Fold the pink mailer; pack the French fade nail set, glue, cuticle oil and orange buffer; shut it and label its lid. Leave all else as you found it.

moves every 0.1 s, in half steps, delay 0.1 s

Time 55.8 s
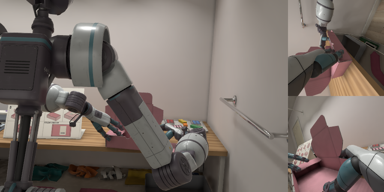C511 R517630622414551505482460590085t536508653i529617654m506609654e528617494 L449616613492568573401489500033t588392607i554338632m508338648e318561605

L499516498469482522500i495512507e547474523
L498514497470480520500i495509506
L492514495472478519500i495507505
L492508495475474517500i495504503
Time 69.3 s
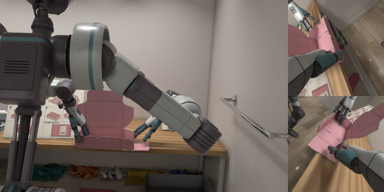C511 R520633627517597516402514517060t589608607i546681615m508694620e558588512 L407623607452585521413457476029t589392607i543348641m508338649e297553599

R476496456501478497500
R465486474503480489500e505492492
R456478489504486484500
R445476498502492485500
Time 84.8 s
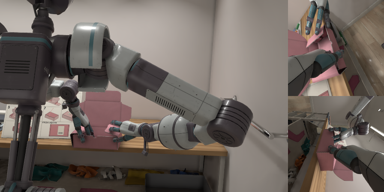C511 R485616606500543590406469515029t588609606i544654639m507662649e568561465 L411623606452585519413456475034t589392607i541350642m515325640e302554600

R488496515476494468500i501499500 Li504498498m498522513
R488496515477494470500e506514544 Lm497522513
R491500512475496471500t500499501i502499501e504518549 Li499500500m498521512
R493504511472500473500t501499501 Li497501501m499520510
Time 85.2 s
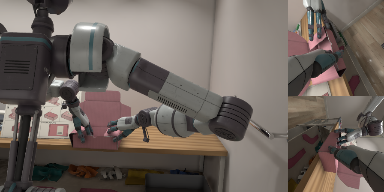C511 R482615608506556583401493512028t587609607i543653639m507662649e571561473 L411623606452585520413457476031t589392607i546347640m509334646e302555600

R495510510469506477500t501499500 Lm501518509
R496512509468508478500e486550562 L490524504i498501501m503515507
R498514508467512480500t501500499i502499501
R500514507468514482500i502498501 Lm506508504
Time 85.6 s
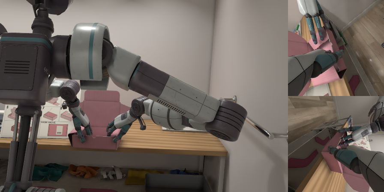C511 R481617609518570569402512514029t588608607i543653640m507662649e570567485 L411623606452585521413457476026t589392607i543348640m504344652e302555601

R502516508468516482500 Lm506507504
R506518506468518482500 Lm507506503
R509518504471522483500i502496502 Lm508505503
R512516500474526481500i503494504 Lm509504502
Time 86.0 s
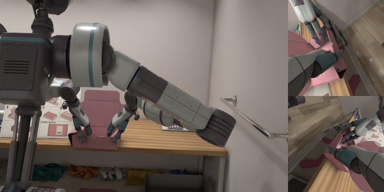C511 R482619609532581549405526519031t589608606i542655638m507662649e566577500 L411623606451585521413456476026t589392607i543348641m504344652e302555601

R512516497479524480500t499501500i503491505 Lm509503502
R513518499482520483500i503489507 Lm509502501
R515520502488512484500i503487507m501498501 Lm509502501
R516522504493506485500t498501500i503486508 Lm509502501
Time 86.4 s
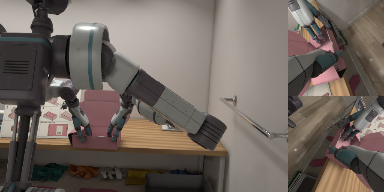C511 R482619607543585532411535528034t590608607i542658636m507665647e561584508 L411623606451585521413457475027t589392607i543348641m506342651e302555601

Ri504485509m502495503 Lm510501500
Ri504484509
R522522505i504482510m502494504 L501524502m510500500
R547522511i503481510m502494504 L526524505490498518500m510500500
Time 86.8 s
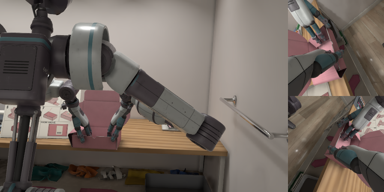C511 R482619606543585530411535529034t589608607i542658637m507665647e561584509 L411623606451585521414457474027t589392607i543348641m506341650e302555601

R573522516495500484500i503480510m502493504 L551524506m510498499e588506537
R591522519496498486500i502479511 L568526508491498520500m510496498e602506541
R596522519t498502500i502478511m501492505e526456482 L573526509491496520500m509495497e606510539
R594522520498498485500i502478511 L572526507m508495497e604512532
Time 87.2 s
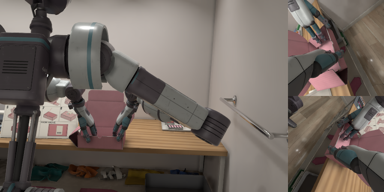C511 R491619608542585530410534528032t589608607i544656638m508664647e566576505 L420623607451585520414457473026t589392607i543348641m509343651e312556605

R591522519i501478510m500493504 L569528509490498518500m507494496e604512528
R594522520497498483500i501478510m500493504 L570528511492498517500m507493496e603510524
R593522518t498501500i501479509 L569528509492496517500m506495497e601510520
R589522519i501480509 L566526509m505495497
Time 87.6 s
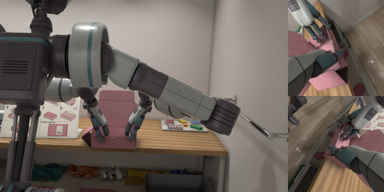C511 R506619611542585531410535526028t589608607i543652640m508661650e572565500 L435623608451585518415457471028t589392607i543348641m510340649e327558609

R578522516496498486500 L559526508491498520500
R556520511m500497501 L534526505
Ri501483508m501498501 Lm504497499
Rm501499500 L498526504m504499500
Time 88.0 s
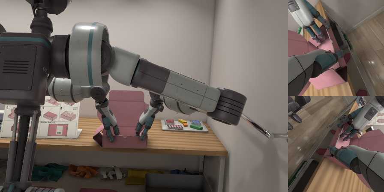C511 R518619614542585531410535525026t589608607i543649642m508659651e575556498 L447623609450585517415456470030t589392607i543348641m509336647e340559611

Ri502486507m501501500
Ri503489505m500503498 Lm504506503
Ri503490505m499504498 L498500504m504507504
Ri503491504 L498462504m503508505
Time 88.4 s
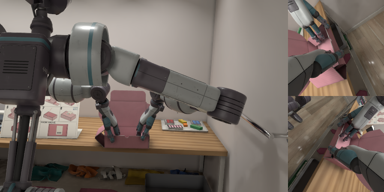C511 R519619614543585531410536525024t588608607i542646644m508659650e575556498 L447623609450585517415456471032t589392607i543348641m509331645e340559611

Ri503492504 L500422504494498513500m502509506e523450519
Ri502499500 L504394502496496505500m497502501e514442519
Rt501500500i499510495 L499412498494490494500m496499499e492464510
Rt501499500i498512494 L493454497491482482500
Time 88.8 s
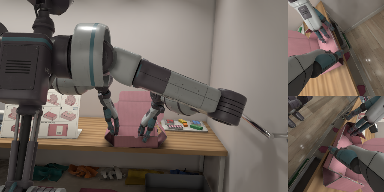C511 R521622615546584530411539525021t588609607i545639647m508662649e575557498 L447609610446583514418451471028t589392607i543348641m511340650e342551614

Ri498510495 L491488501489476474500
L493502504488474472500
R501504502 L495506503489474471500
L496504500489474471500
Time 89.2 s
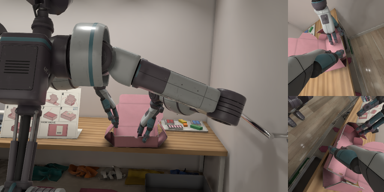C511 R521621614547583531412541525029t589608607i543651641m508662649e575557498 L446603609459591501416463461029t589392607i543348641m508338648e333555612

L493504497489476471500
L492504498491476470500
L493506500491474470500
L493506500489474471500
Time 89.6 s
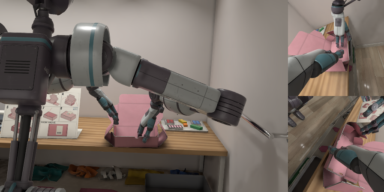C511 R521621614547583531412541525029t589608607i543652641m508662649e575557499 L446603609480597488418477448029t589392607i543348641m508338648e321564605

L493506500489476471500e445540456
L492506498489476471500
L493508497491474470500
L493508497491474470500
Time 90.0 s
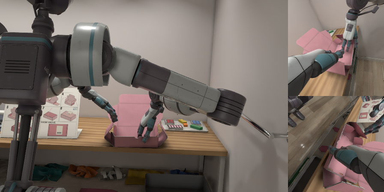C511 R521621615547583531412541525029t589608607i543652641m508662649e575557498 L445604608504598479425490435029t589392607i543348641m508338648e310572596

L493506497491476470500
L493508497488476470500
L492510495488476470500
L493508497489474471500
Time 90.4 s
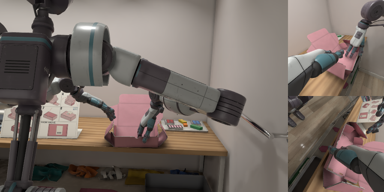C511 R521621614547583531412541525029t589608607i543652641m508662649e575557498 L445604607530592475437499422029t589392607i543348641m508338648e301582584

L493508497491474470500e469544437
L495512496491476470500
L492518498491476470500
L489526502489474471500
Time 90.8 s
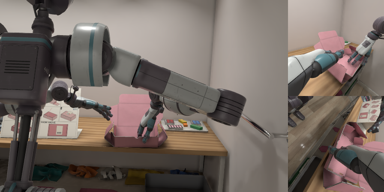C511 R521622614547583530412541525029t589608607i543652641m508662649e575558498 L445605607553582477453505412029t589392607i543348641m508338648e294592571

L486534508489474471500
L484540512491474470500
L482544513491476470500
L484544512491476470500
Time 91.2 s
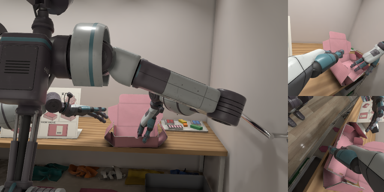C511 R521621614547583531412541525029t589608607i543652641m508662649e575557498 L443611609573567483472507404029t589392607i543348641m508338648e290603553

L485542514489474471500
L487544513489474471500
L488540512491476473500
L489536509493478476500
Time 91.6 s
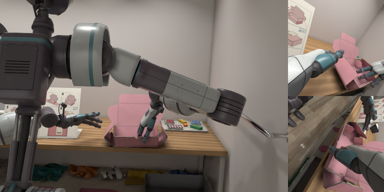C511 R521622614547583530412541525029t589608607i543652641m508662649e575557498 L440618612587548493490503401029t589392607i543348641m508338648e291613533

L493524507495484484500
L498512504498492492500
L501502502
hold
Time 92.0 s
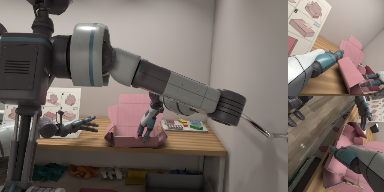C511 R521621614547583530412541525029t589608607i543652641m508662649e575557499 L438623614593537501501500400029t589392607i543348641m508338648e296620520

hold
hold
hold
L501500497
hold
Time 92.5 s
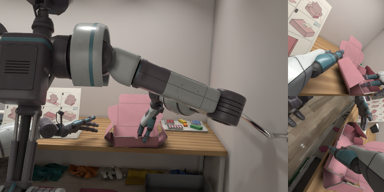C511 R521622614547583530412541525029t589608607i543652641m508662649e575558499 L438623614593537501501500400029t589392607i543348641m508338648e297620519

L501500497
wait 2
Lt501500500
Lt510517509i498498498m499500499
Lt509561529i493495495m499500496
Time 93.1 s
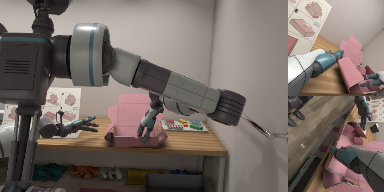C511 R521622614547583530412541525029t589608607i543652641m508662649e575558499 L439623614593537501501500400029t589393607i543348641m508338648e297620519

Lt480604537i490493492m498505493
Lt434623517i490494492m498504489
Lt427592496m499503490
Lt453550484m500496490
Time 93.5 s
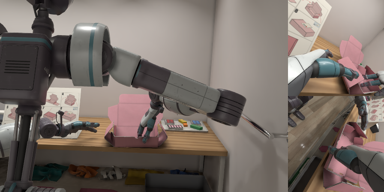C511 R521622614547583530412541525029t589608607i543652641m508662649e575558499 L439623614593537501501500400119t572494648i533342633m506343642e297620519

Lt480518488m500496494
Lt494506494
Lt496502496
Lt498500497
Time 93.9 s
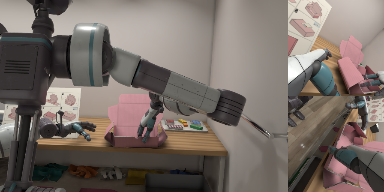C511 R521622614547583530412541525029t589608607i543652641m508662649e575558499 L439623614593537501501500400119t523544633i530341631m506340632e297620519

R497500502499500498500e493516504 L506502506500502500500
R485498507492502495500e481546526 L522510524501504497500
R473498514486502492500e473562552 L539518544500508496500
R470502516483502492500 L551526556500510496500
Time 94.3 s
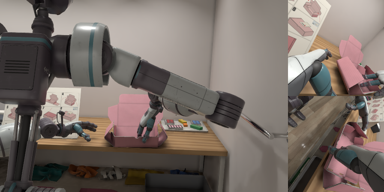C511 R520621615548583529413543524029t589608607i543652641m508662649e573562500 L441623615593536500500500400119t521544630i530341631m506340632e298620522

R476510515486502492500 L555526555501508497500
R487524506492502495500 L553526533e540502550
R497538499 L545522512500502500500e538510524
R503540498m501506497 L525514503e524510504
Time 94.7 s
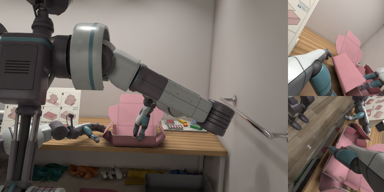C511 R514621617551583522414547521027t589607607i543652641m507657651e569570510 L452629625594534494494500400119t521544630i530340631m506340632e305620537

Rm502509496
Rm504511494
Rm504513493
Rm504515492 L501502506
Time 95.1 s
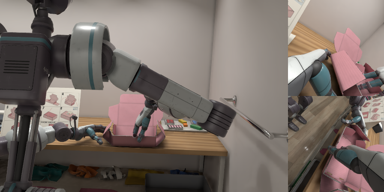C511 R514623617547585524412543521025t589607607i543652641m506654653e569570507 L455630625594534494494500400119t521544630i530340631m506340632e308621537

Rm504516491
Rt499501500m504518490 L517504516500502500500
Rm504519489 L537506529500504500500
Rm504520489 L550506535500506500500
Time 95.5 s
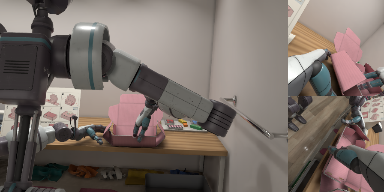C511 R514623617547585524412543522025t589608607i543652641m507655652e569570507 L456631625594534494493500400119t521544630i530340631m506340632e309621538

Rm504521488 L549506531498506501500
Rm504521486 L545504520t501500500
Rm504522485 L541502505500498500500
Rm506515488 L534500494500490500500
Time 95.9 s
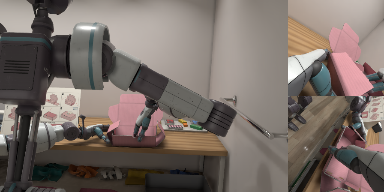C511 R515623617547585524412542522029t589608607i543652641m506663649e569570507 L466631630594534490489500401119t521545629i530340631m506340632e316620548

Rm499495503 L524498490500484500500
Ri503504497m497487509 L516498492501486502500
Ri503505497m497487509
Ri504506496m498489508 Lt505499501
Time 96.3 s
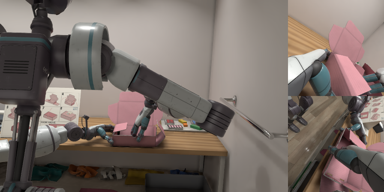C511 R513623617547586522412543520031t588608607i540647643m510672642e568571509 L469631629594534495495500400119t518545629i530340630m506340632e323626540

Ri504506497m498488508 L512502500500494500500
Ri503505497m498487508 Lt506499501
Rm499487508
Ri502502499m499486508 Lt506499501i501501501
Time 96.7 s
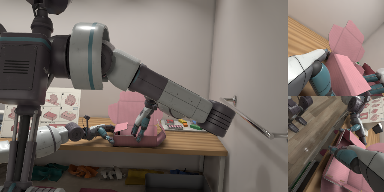C511 R513623617546586523411542520032t588608607i543653640m507669645e569570508 L469631629594534496496500400119t519545629i529340630m506340632e325626539

Ri502501499m500484509 L510502494500492500500
Rm500485509 L508502486498488501500i501502501
Ri500499501m501485508 L510500482498486501500t505499501e543530436
R513526499i499499501m502486507 L515500486498486501500
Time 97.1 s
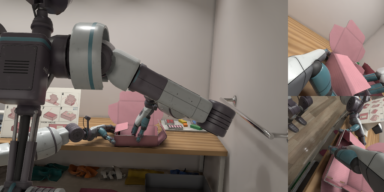C511 R513623617545586523411541520030t588608607i545654639m506664648e569570507 L470631628594534499499500400119t522544630i530340630m506340632e328629534

Ri498498501 L513502494500488500500t502500500
Ri498499501m505489506 L512502500
Ri499499501
Rm506493504 Lt500499500
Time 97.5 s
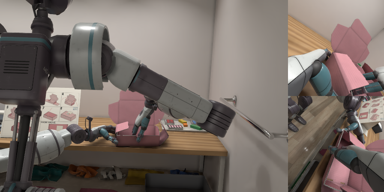C511 R513623617546586523412542521026t588608607i543652640m504658651e569570508 L471630626594534505505500400119t524545630i530341631m506340632e334632527

Rm507494503 Lm500501501
Ri500499500m508495503 L501500506498500501500t498499500i500499500m500505504
Rm508496502 L499500510m500508507
Rm509496502 L499500510500500500500t499500500m500510509
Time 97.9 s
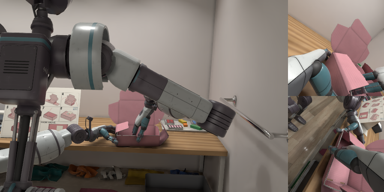C511 R513623617546585524412542522026t588608607i543651641m505658651e569570507 L471630626594534504505500400119t522545630i530341631m506341633e333632527

Ri500501500m509497502 L500500507500500500500m500510509
Rm509497501 Lm500511509
Rm509497501 Li500501501m500505504
Rm509498501 Lt501496503i500503502m500499498
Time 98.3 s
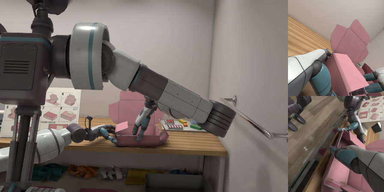C511 R514623617547585524412542523027t588608607i543652641m506659651e569570507 L471630627594534504504500400119t521545629i530340631m506352644e333632528

Lt501495504i500504502
Rm509499501
Rm510499500 Lm500500499
Rm510500500 Lm500501500
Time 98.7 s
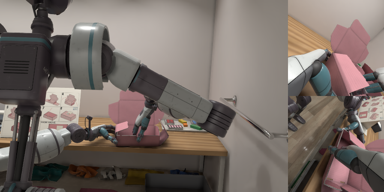C511 R514623617547585524412542523027t588608607i543652641m507660650e569570507 L471630627594534504504500400119t521544631i530343632m506351642e332632528

hold
Rm510500500
R504528495488504484500m510501499 L505502504
R499526494486512485500 L508502502
R494526494485516488500 L509502499
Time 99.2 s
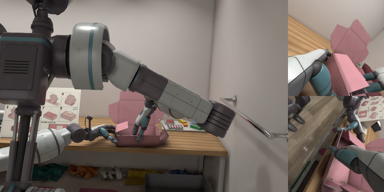C511 R513623617547586521413542525027t588608607i543652641m508659650e569571507 L471630627594534504504500400119t521544631i530343632m506351642e332632529

R494526494485518488500m508503498 L511502498
R494524494485518488500m507505497 L512502497t500498501
R492524495485518488500m505507496 L514502496m500502501
R492524495485520491500m504508495 L516502495t501500500
